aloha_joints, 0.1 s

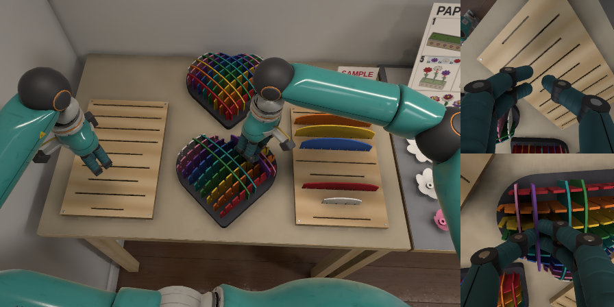R joints 129 19 -73 75 102 -91 -55, 443 154 100, -7 6 -100, -76 65 9, 0, tips 0 -7 145, 12 7 147, -12 7 146. L joints -18 94 66 110 -77 105 72, 358 481 141, 1 0 -100, 64 77 1, 10, tips 0 14 146, 12 -13 146, -12 -13 147. Torso joints 355. Base. Camera 58 170 819, 46 5 -89, 12 -99 1
[-0.319, 1.648, 1.154, 1.928, -1.348, 1.835, 1.265, 0.08, 0.000, 0.014, 0.146, 0.012, -0.013, 0.146, -0.012, -0.013, 0.147, 2.244, 0.327, -1.273, 1.311, 1.779, -1.592, -0.953, 0.00, 0.000, -0.007, 0.145, 0.012, 0.007, 0.147, -0.012, 0.007, 0.146, 0.355, 0.000, 0.000, 0.000]

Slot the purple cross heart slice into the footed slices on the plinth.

[-0.319, 1.648, 1.154, 1.928, -1.348, 1.835, 1.265, 0.08, 0.000, 0.014, 0.146, 0.012, -0.013, 0.146, -0.012, -0.012, 0.146, 2.235, 0.326, -1.277, 1.316, 1.771, -1.585, -0.950, 0.00, 0.000, 0.013, 0.134, 0.012, -0.009, 0.139, -0.012, -0.008, 0.138, 0.355, 0.000, 0.000, 0.000]
